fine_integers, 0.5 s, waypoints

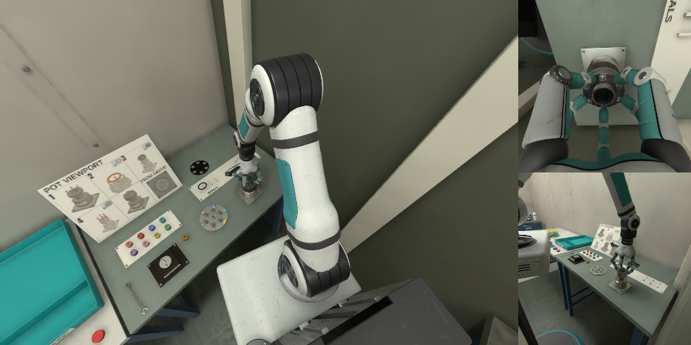R 520 -14 126, 0 0 -100, 82 -58 0, 58, tips 0 -36 145, 34 -11 145, 23 28 145, -25 31 146, -35 -14 146. Camera 10 157 885, 55 -24 -80, -40 -92 0
52017,-1384,12562,-27871,-14476,35,5817,0,-3555,14499,3397,-1072,14533,2265,2808,14505,-2468,3101,14594,-3476,-1433,14562

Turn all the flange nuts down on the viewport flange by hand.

51870,-1337,12095,-31151,-4368,40,4454,0,-3504,14462,2985,-941,14428,1906,2679,14412,-1926,2689,14419,-3095,-1028,14444
